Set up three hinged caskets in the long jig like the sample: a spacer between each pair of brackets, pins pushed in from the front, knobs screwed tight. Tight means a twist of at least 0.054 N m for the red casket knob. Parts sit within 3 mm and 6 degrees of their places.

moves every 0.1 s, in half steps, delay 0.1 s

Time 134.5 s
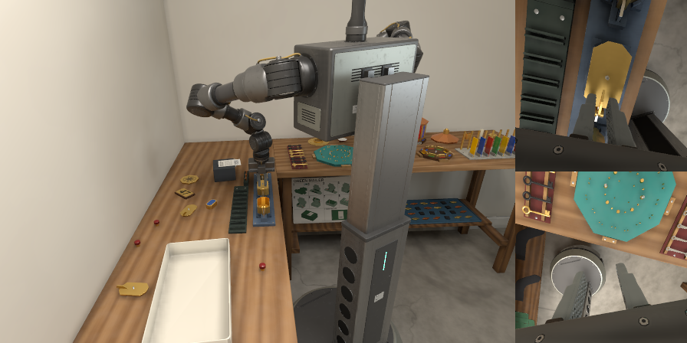C525 R604623650500600500588500547040e659529648 L498672573500599512600500499015e445571555

L397494467496512501505
L368500460496514501500
L355502452496514501500e427476365
L350500451494516500500e440478365
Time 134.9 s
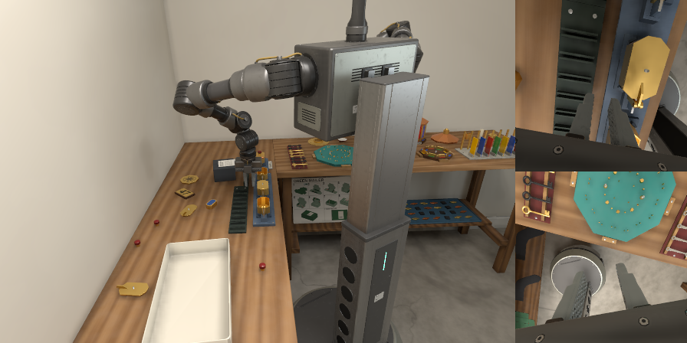C525 R604624650500600500588500547040e659529648 L481670568500600509600500492020e434565541

L350500451494516500500e454470381
L347500452493518502500
L349500453493518502500e476474409
L349500453493518502500e484488417
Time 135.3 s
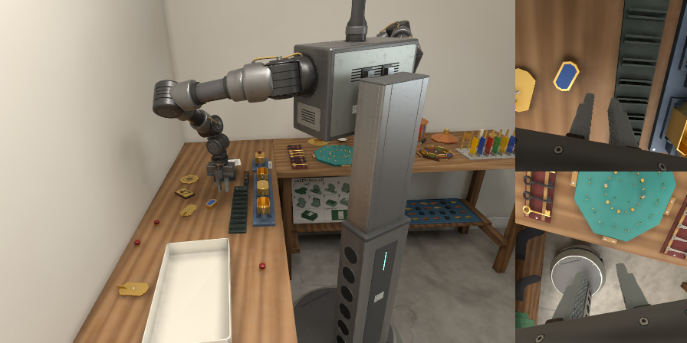C525 R604623650500600500588500547040e659529648 L453671558501600505598500482020e424560518

L351504453494516500500
L365516457496514501500
L388532463496512501500
L426552475
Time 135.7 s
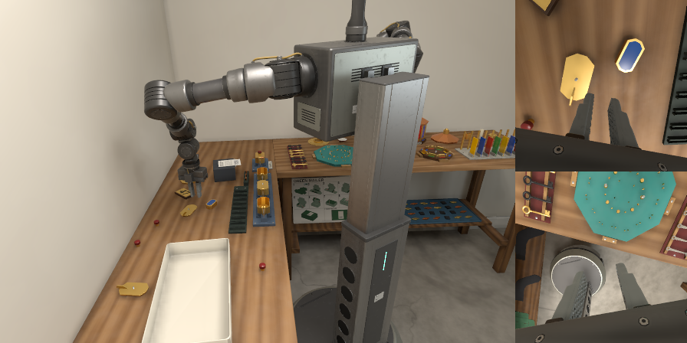C525 R604623650500600500588500547040e659529648 L425671550501600501596500472020e422558505

L458558487498506501500
L485548496
L496528501
hold
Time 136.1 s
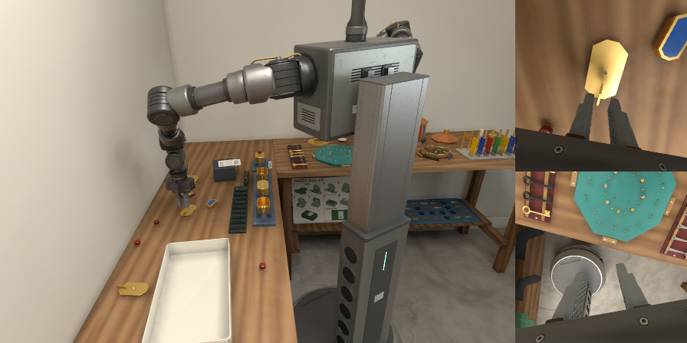C525 R604623650500600500588500547040e659529648 L415680546501600500595499468020e423564508

hold
hold
hold
hold
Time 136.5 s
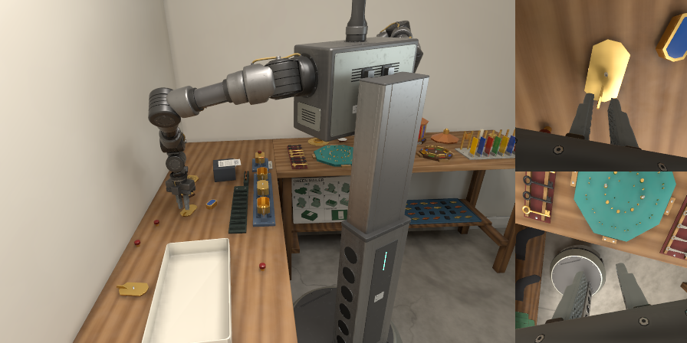C525 R604623650500600501588500547040e659529648 L415682546500600500595500468020e424565508

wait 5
L500504500
L500516500
L500528500
L500532500
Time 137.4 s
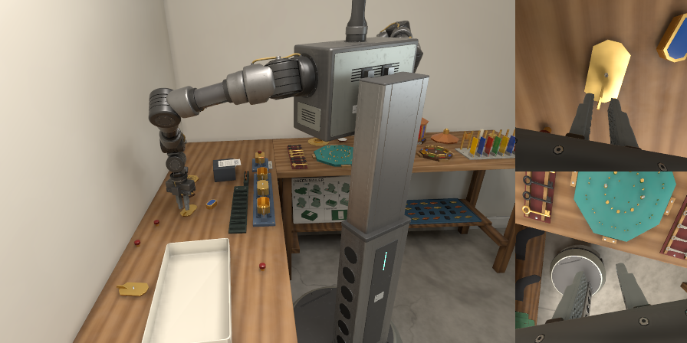C525 R604623650500600500588500547040e659529648 L415683547500600500595500468020e424566509

L502530501500500500480
L500518500
hold
hold
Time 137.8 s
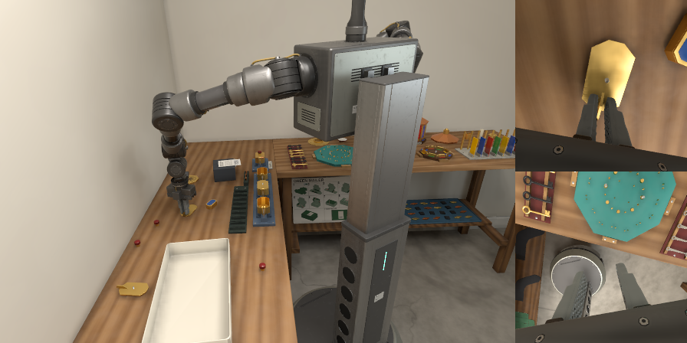C525 R604623650500600500588500547040e659529648 L415689547500600499595499468004e425569511

L500498500
L500492500
L501478502
L503450503
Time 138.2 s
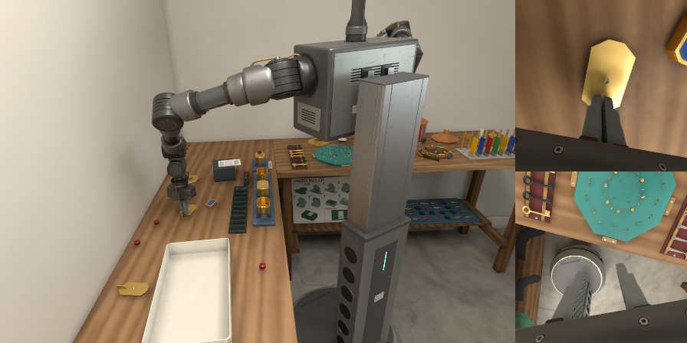C525 R604623650500600500588500547040e659529648 L415688546500600499595500468002e425569511

L511422507502498501500
L529408522502496501500
L555410541500494500500e491448502
L583436563498492499500e500466541
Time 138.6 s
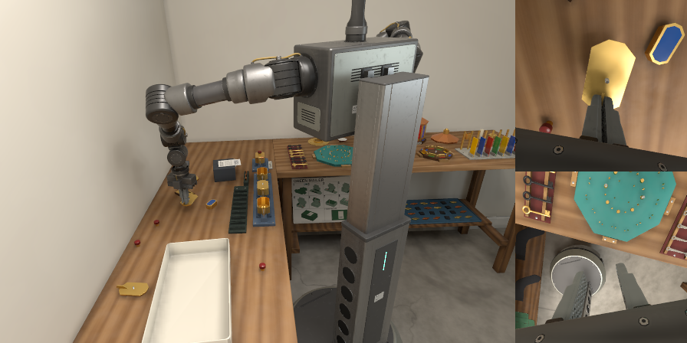C525 R604623650500600500588500547040e659529648 L418674549500600501595500469002e423562506

L601464580498490499500
L614488587501488498500
L617496590501486498500
L618500586500486500500
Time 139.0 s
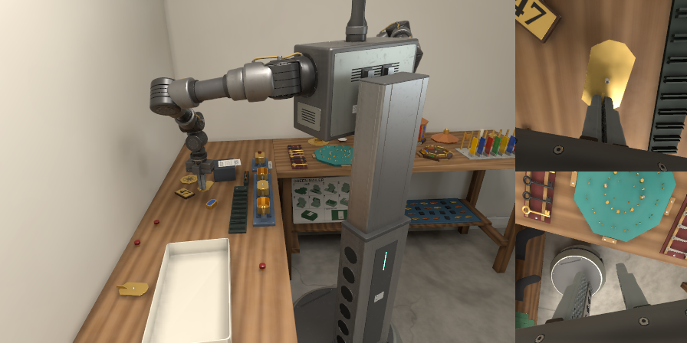C525 R604624650500600500588500547040e659529648 L437668564500600500597500476002e424558516

L617498590500486500500
L619498591500488500500
L618500588501488498500e556518610
L618500588501488498500
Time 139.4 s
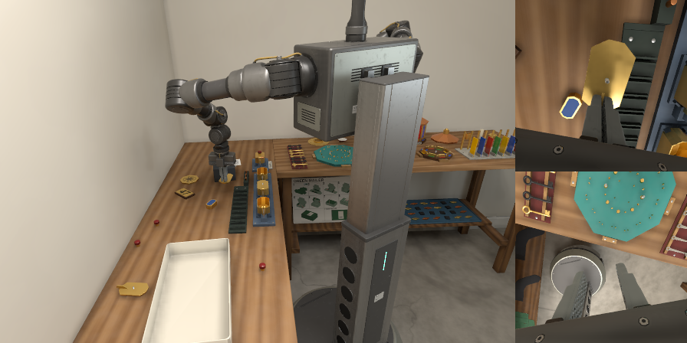C525 R604623650500600501588500547040e659529648 L456668578500600500599500484002e431563536

L616498588502488501500
L616498588502486501500
L616498588502488501500
L609498582500488500500
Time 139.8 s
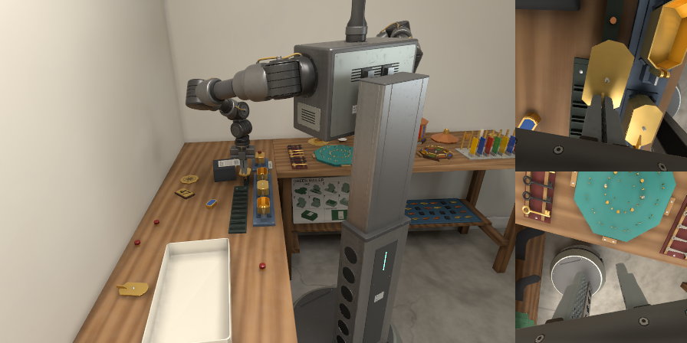C525 R604623650500600500588500547040e659529648 L478668595500600500600500492002e444566556

L595500572500490500500
L569508553500492500500
L543516532
L519520513502498501500
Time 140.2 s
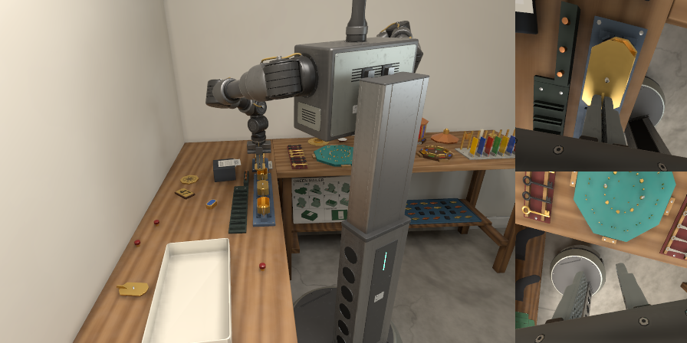C525 R604624650500600500588500547040e659529648 L497669610500600499600500499002e460569570

L505520503
hold
hold
hold
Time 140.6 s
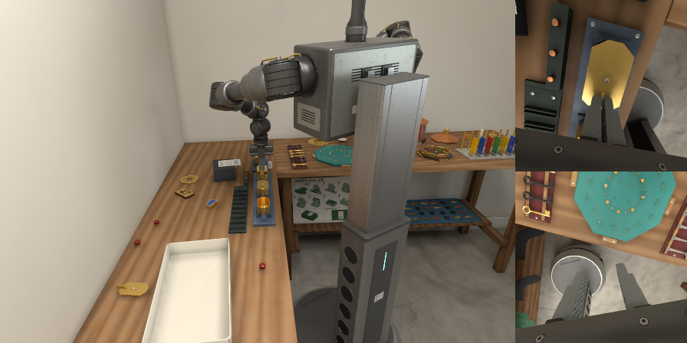C525 R604623650500600500588500547040e659529648 L499672611500600500600500500002e464572572

hold
hold
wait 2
L500500500
hold
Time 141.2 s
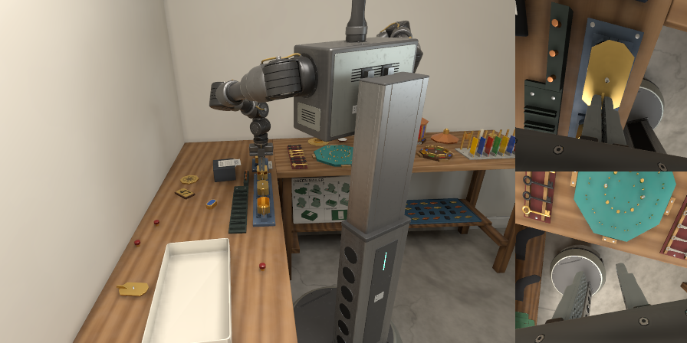C525 R604623650500600500588500547040e659529648 L499672611500600500600500500002e463572572

L502502501502500499500
L502502501506500500500
L502506499506500500500
L501508498
L501510498
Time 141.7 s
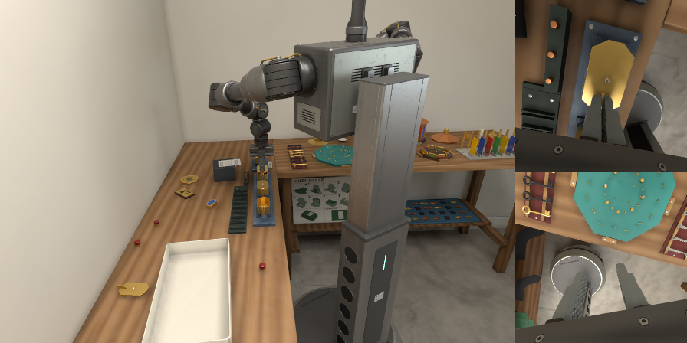C525 R604623650500600500588500547040e659529648 L499673611500600503600500500002e463573571

L500510500
L500510500
L500510500
hold
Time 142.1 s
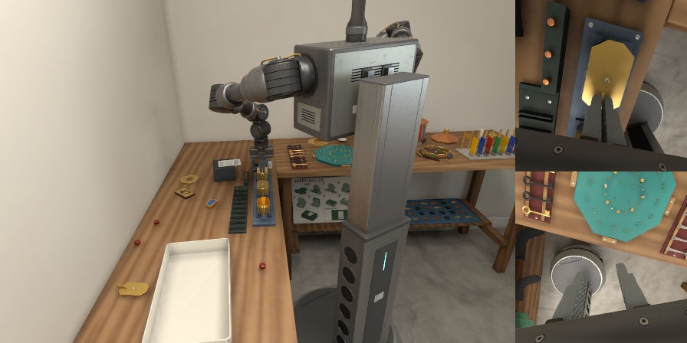C525 R604623650500600500588500547040e659529648 L499675611500600503600500500002e463574570

hold
hold
L500502500498500499513
hold
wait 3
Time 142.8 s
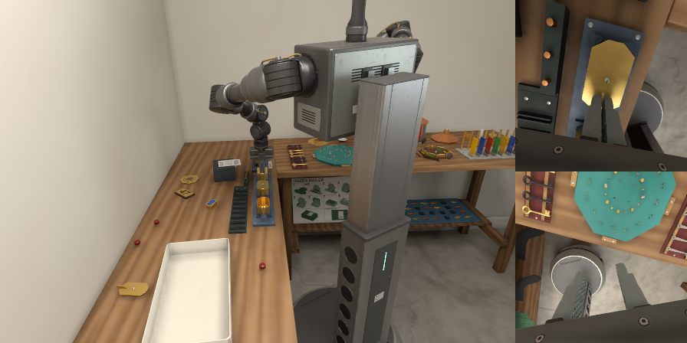C525 R604623650500600501588500547040e659529648 L499675611500600503600500500002e463575570

hold
hold
L501498498500500500500
hold
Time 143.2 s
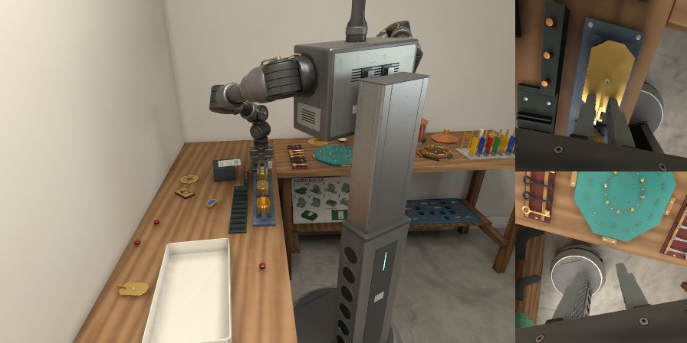C525 R604624650500600500588500547040e659529648 L499676611500600503600500500015e463575570

L498490499
L498482499
L495474495500496500500
L491472485500490500500
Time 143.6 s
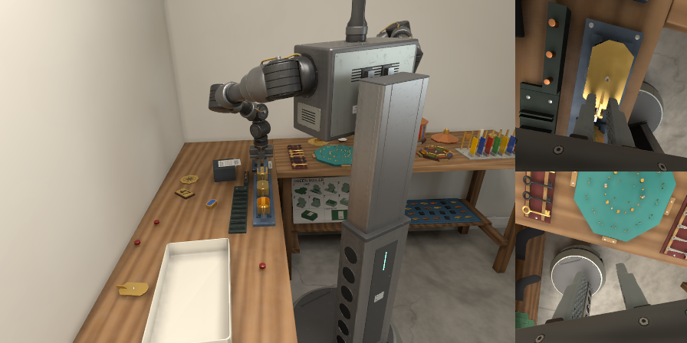C525 R604623650500600500588500547040e659529648 L499674611500600503600500500015e463574570

L477480463500472500500e463486476
L460490438499452498505
L442500413499432498500
L432502398499420498500
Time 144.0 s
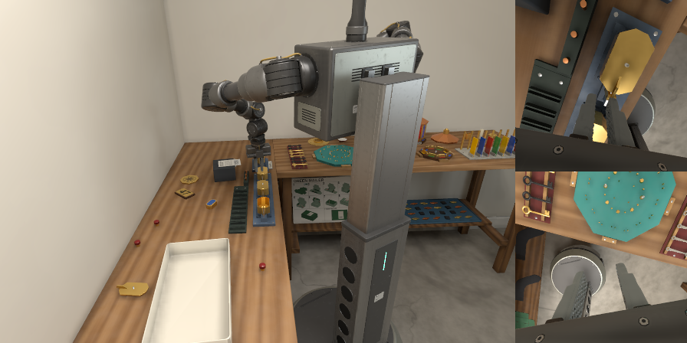C525 R604624650500600500588500547040e659529648 L495670605500600503599499516015e456572566

L426502388499412498500
L424500385499410498500
L424500385499410498500
L426500386499410498500
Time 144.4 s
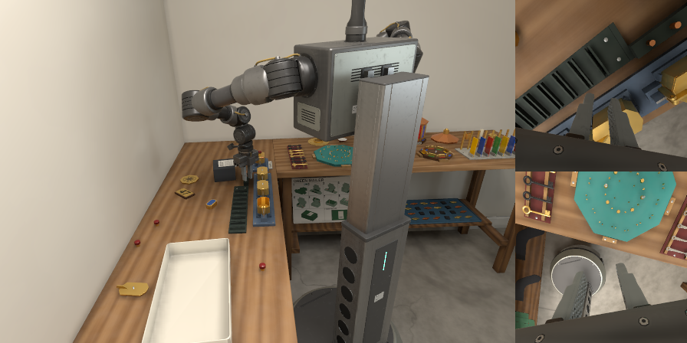C525 R604623650500600500588500547040e659529648 L482670585500600503576498565020e441574547

L426500386499410498500e440490373
L426500386499410498500e449484371
L424500385499410498500e456478367
L424500385499410498500
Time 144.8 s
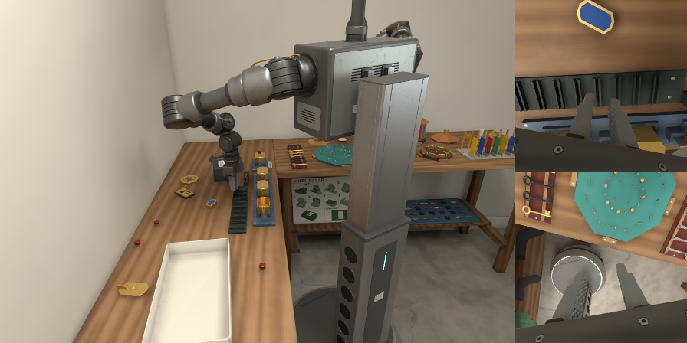C525 R604623650500600500588500547040e659529648 L468670564500600502527498596020e429573524

L424500385499410498500
L424500385499410498500
L424500385498410499500
L426500386498412499500
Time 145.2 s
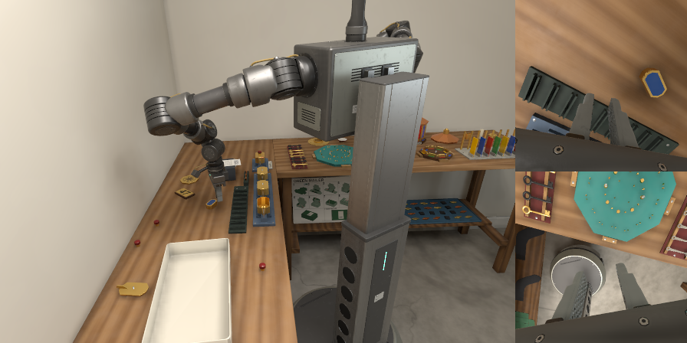C525 R604623650500600500588500547040e659529648 L452670539501600502462498593020e424569497

L426500386500412500500
L426500388501412498500
L424500387501410498500
L424500387499410498500
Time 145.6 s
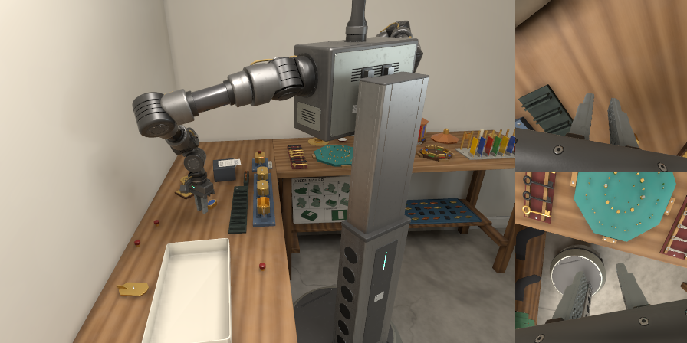C525 R604623650500600500588500547040e659529648 L438671518500600502418499557020e425561474

L424500385498410499500
L424500385498410499500
L426500386500412500500
L424498385500412500500
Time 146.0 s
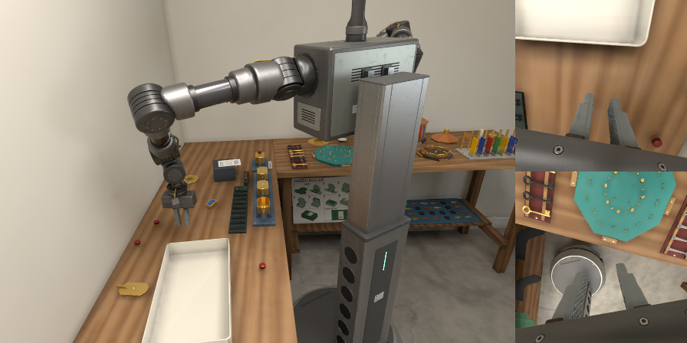C525 R604623650500600500588500547040e659529648 L425671499500600501400500509020e429553460

L426498386500412500500
L426498388498410499500
L426500388498410499500
L424500385498410499500
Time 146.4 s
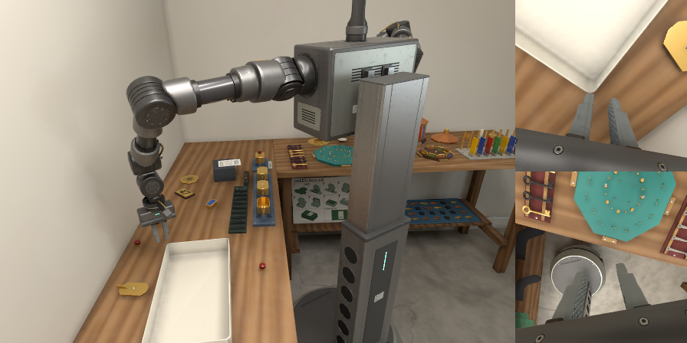C525 R604623650500600500588500547040e659529648 L410670475500600501416501446020e432547452

L426500388500412500500
L428502388500412500500
L432514396498418501500
L440528412498430501500
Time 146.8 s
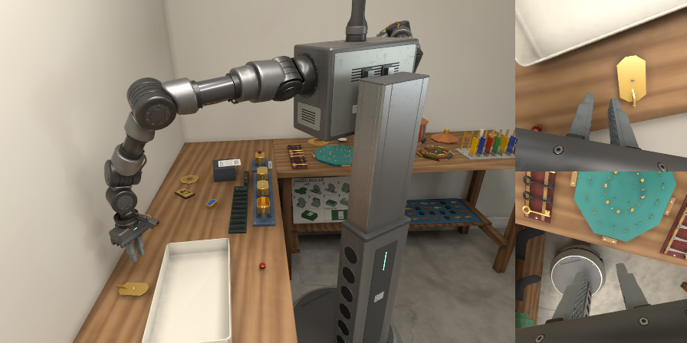C525 R604623650500600500588500547040e659529648 L397671456501600501453501412020e432548452

L458546439499450502500
L474556464500470500500
L491552485
L499536496
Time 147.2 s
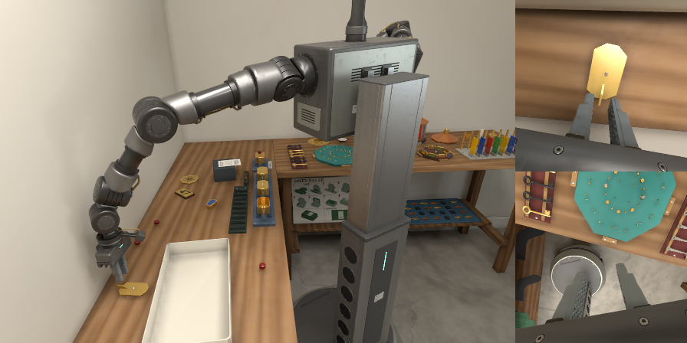C525 R604623650500600500588500547040e659529648 L388679443501600500489500401020e431559458

L502516499
L502504501499500502500
hold
L500500500
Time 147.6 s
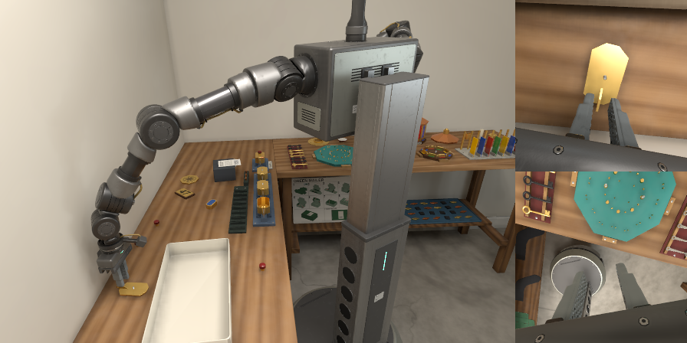C525 R604623650500600500588500547040e659529648 L388682443500600500489500401020e431565460

hold
hold
hold
hold
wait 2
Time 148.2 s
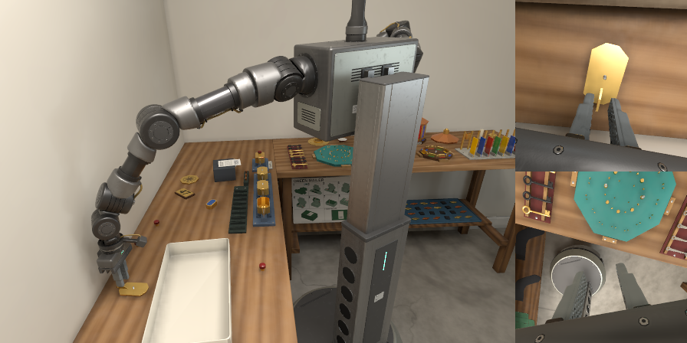C525 R604623650500600500588500547040e659529648 L388682443500600500489500401020e431565460

hold
L498500501
L496502501
L496514501
L498528501
L498534501
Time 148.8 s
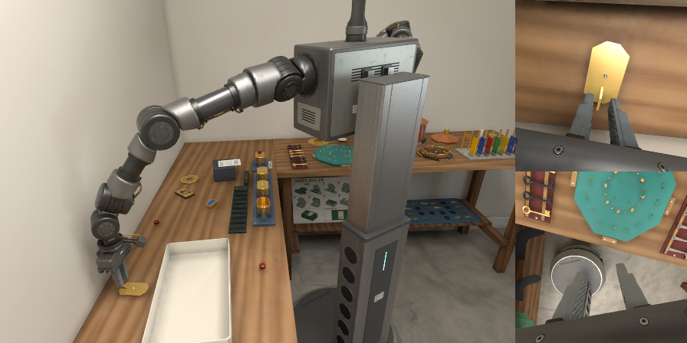C525 R604623650500600500588500547040e659529648 L388683443500600500489500401020e431566460

L498530501500500500480
L498518499
hold
hold
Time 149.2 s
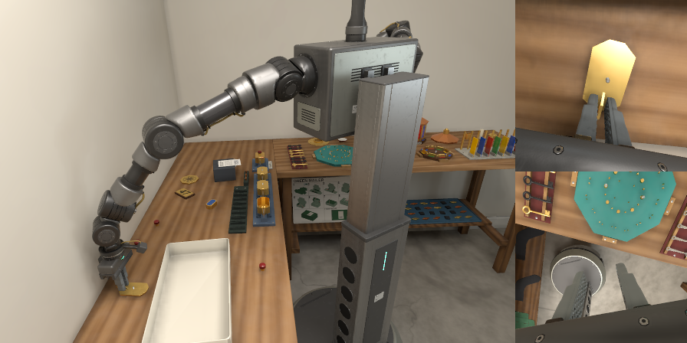C525 R604623650500600500588500547040e659529648 L387689443501600500489500401004e432574462

hold
L500492500
L500478500
L501448502500502500500
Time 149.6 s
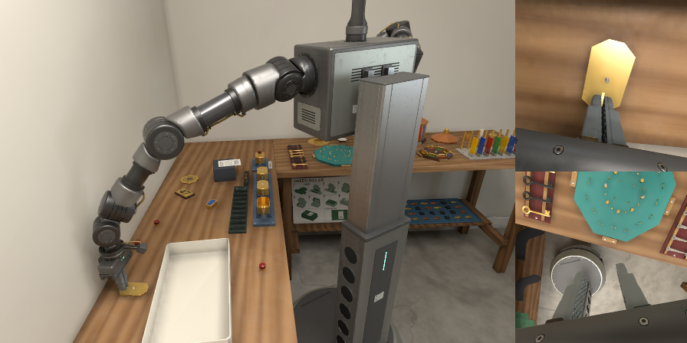C525 R604623650500600500588500547040e659529648 L387689443500600500489500401002e432573462

L509422506500508500500
L525412523500524500500
L545424541500542500500
L565450560501564498500
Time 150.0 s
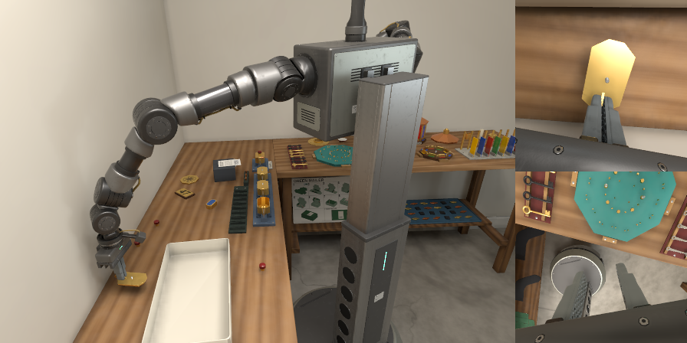C525 R603623650500600500588500547040e659529648 L389677445500600500483500401002e431558457

L577474571501578498500
L583490579501586498500
L584496584501588498500
L584496582501588498500
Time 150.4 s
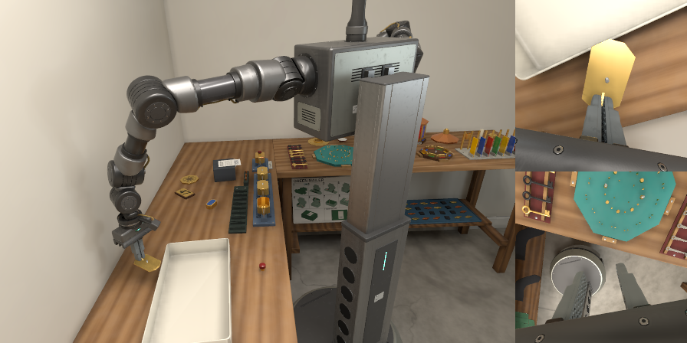C525 R604623650500600500588500547040e659529648 L400670455500600500447500415002e433546450

L586496584501590498500
L586494582500590500500
L584496582500588500500
L585496580500586500500
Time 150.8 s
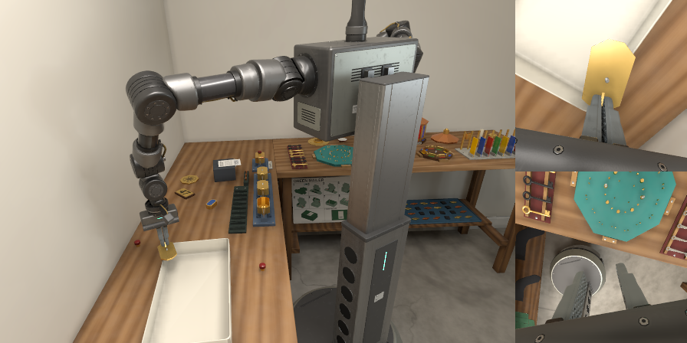C525 R604623650500600500588500547040e659529648 L418670473500600500406500465002e434544450

L586496582501588498500
L586496582501588498500
L586496582501588498500
L586496582500588500500
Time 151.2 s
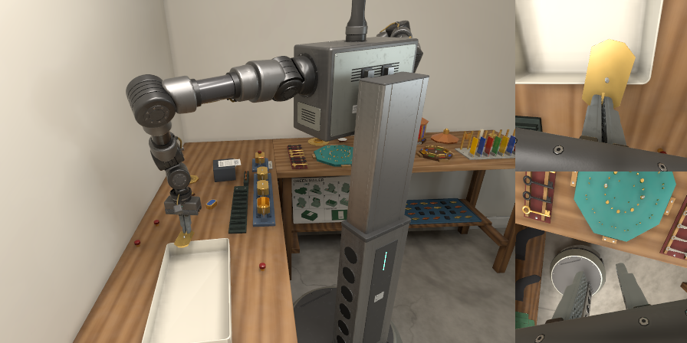C525 R604623650500600501588500547040e659529648 L433669488500600500402500521002e432547453

L584496582500588500500
L583496579500588500500
L584496582500588500500e478558577
L584496582500588500500e480562594
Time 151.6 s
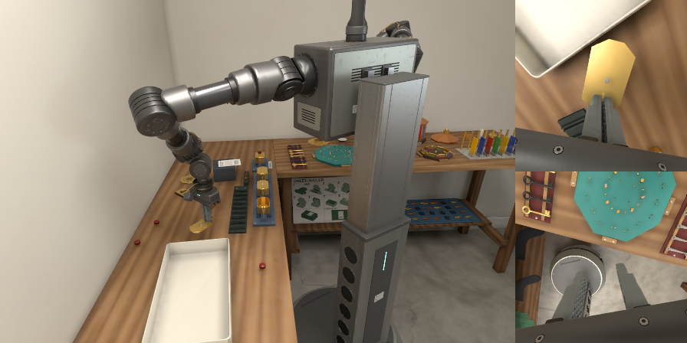C525 R604623650500600501588500547040e659529648 L448668501500600500425500566002e429556461

L584496584500588500500
L586496582498588499500
L584496582500586500500
L586496582500588500500
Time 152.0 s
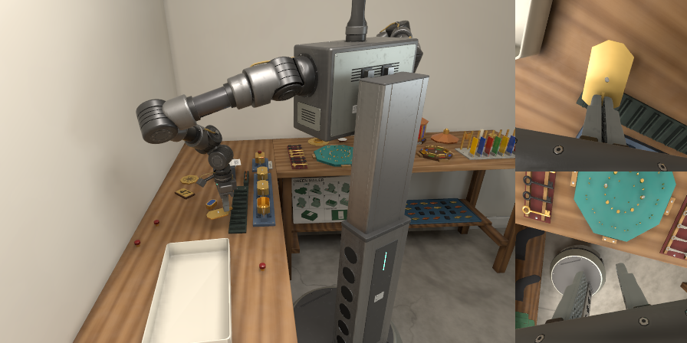C525 R604623650500600501588500547040e659529648 L465668518500600500480500598002e426568480

L584496582500588500500e516552663
L588496583500588500500e525526690
L584494582500586500500e540498703
L586494582500588500500e554480704
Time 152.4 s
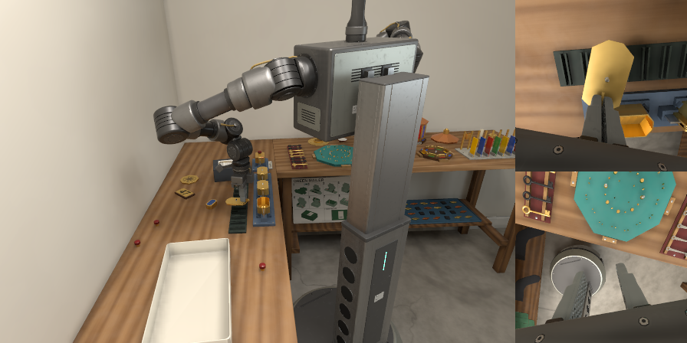C525 R604623650500600501588500547040e659529648 L481667534500600500537500593002e428579510

L584494582500588500500e569482681
L585496580500588500500e579490657
L585496580500586500500e587482642
L585496580500588500500e593480627
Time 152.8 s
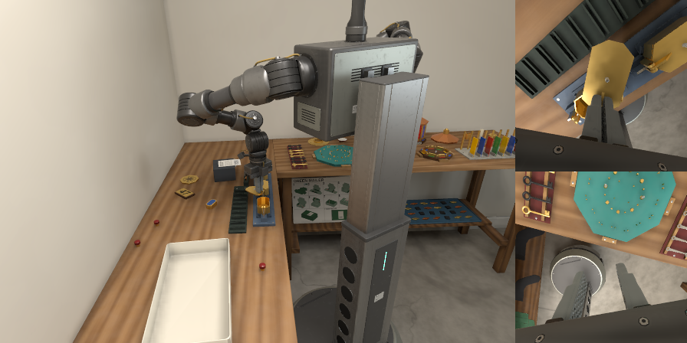C525 R604624650500600500588500547040e659529648 L497666549500600500581500558002e440576545

L584494582500588500500e593480611
L586494582500588500500
L585494580501586498500
L585494580502586499500
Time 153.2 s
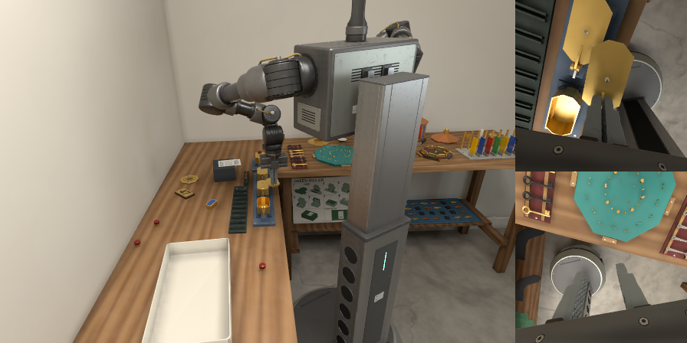C525 R604623650500600501588500547040e659529648 L511666562500600499599500511002e457573566

L583494579502586499500
L575494571502578501500
L563496560500566500500
L541498540500544500500
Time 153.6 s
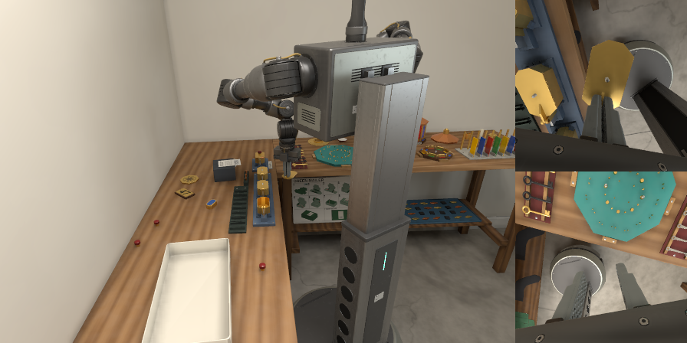C525 R604623650500600501588500547040e659529648 L528665579500600500587500451002e473571578

L523498523501526498500
hold
hold
hold
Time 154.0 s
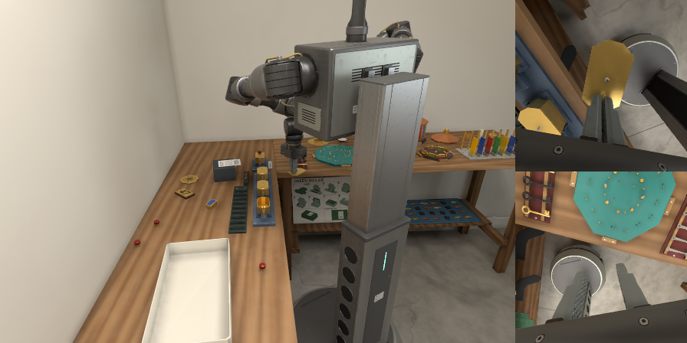C525 R604624650500600500588500547040e659529648 L534665585500600500575500434002e479570581

hold
hold
B500500503
B500500511
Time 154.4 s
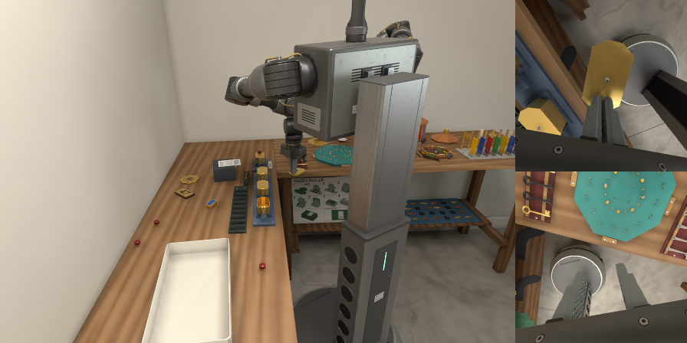C525 R604623650500600500588500547040e659529648 L534665585500600500575500434002e479570581

B500500523
R496498499 B500500537
B500500548
R494498498 L496500499 B500500559
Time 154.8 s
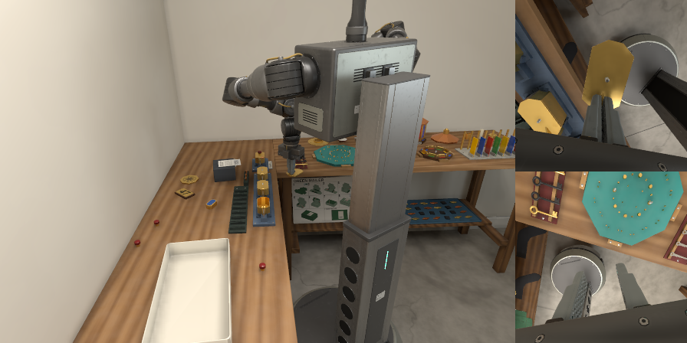C525 R596624651500600500585500552040e651529652 L530664582500600500579500438002e475570575

R496500499 B500500567
B500500574
R498500499 B500500578
B500500581
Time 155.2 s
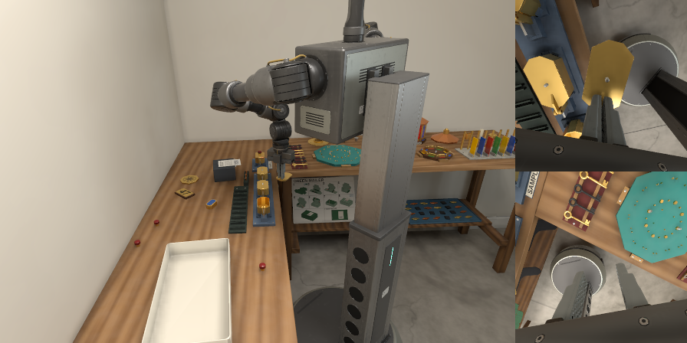C525 R570624652500600500574500567040e624529663 L518665571500600500589500454002e465570555

R499498498 B500500582
L501498498 B500500581
B500500577
B500500572
